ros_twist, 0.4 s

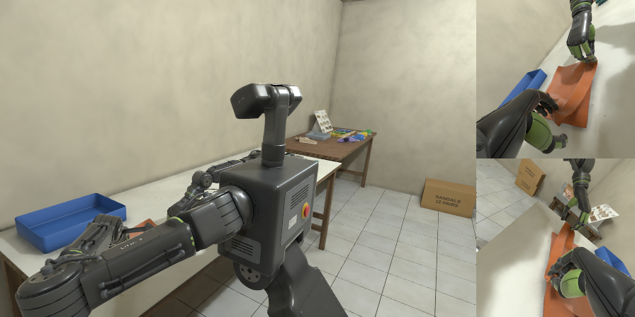R 399 -23 854, 5 6 -100, 15 99 7, 0, tips 14 47 122, 25 56 126, 3 55 125, -13 50 122, -27 51 109. L 411 212 878, 13 -11 -98, -73 66 -18, 50, tips 15 -15 124, 21 -79 125, 4 -79 125, -13 -80 122, -28 -82 109. Base. Camera -318 694 1438, 53 -81 -27, -83 -56 5

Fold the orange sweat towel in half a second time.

right_twist: {linear: {x: 0.017, y: -0.002, z: 0.041}, angular: {x: 0.05, y: 0.00, z: -0.09}}
right_gripper: {position: 0.000}
right_thumb: {thumb_x: 0.000, thumb_y: 0.000, thumb_z: 0.000}
right_index: {index_x: 0.000, index_y: 0.000, index_z: 0.000}
right_middle: {middle_x: 0.000, middle_y: 0.000, middle_z: 0.000}
right_ring: {ring_x: 0.000, ring_y: 0.000, ring_z: 0.000}
right_little: {little_x: 0.000, little_y: 0.000, little_z: 0.000}
left_twist: {linear: {x: 0.000, y: -0.006, z: 0.017}, angular: {x: -0.02, y: -0.01, z: 0.02}}
left_gripper: {position: 0.050}
left_thumb: {thumb_x: 0.000, thumb_y: 0.000, thumb_z: 0.000}
left_index: {index_x: 0.000, index_y: 0.000, index_z: 0.000}
left_middle: {middle_x: 0.000, middle_y: 0.000, middle_z: 0.000}
left_ring: {ring_x: 0.000, ring_y: 0.000, ring_z: 0.000}
left_little: {little_x: 0.000, little_y: 0.000, little_z: 0.000}
cmd_vel: {linear: {x: 0.000, y: 0.000}, angular: {z: 0.000}}
